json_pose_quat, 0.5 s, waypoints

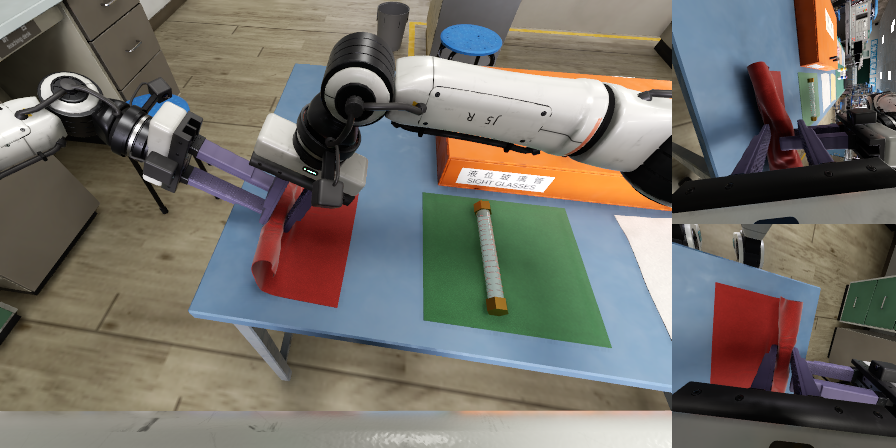R 425 90 70, 7 43 -90, 13 89 43, 24. L 460 111 84, -12 -84 -53, -7 -52 85, 50. Base. Head 0 55. Camera 142 0 459, 57 0 -82, 0 -100 0
{"right": {"position": [0.425, 0.090, 0.070], "rotation": [0.018, 0.071, 0.972, 0.222], "gripper": 0.024}, "left": {"position": [0.460, 0.111, 0.084], "rotation": [0.484, 0.872, -0.060, -0.036], "gripper": 0.050}, "base": [0.000, 0.000, 0.000], "head": [-0.001, 0.959]}

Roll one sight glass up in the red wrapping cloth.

{"right": {"position": [0.425, 0.090, 0.069], "rotation": [0.027, 0.069, 0.942, 0.327], "gripper": 0.017}, "left": {"position": [0.462, 0.123, 0.091], "rotation": [0.483, 0.872, -0.063, -0.038]}}
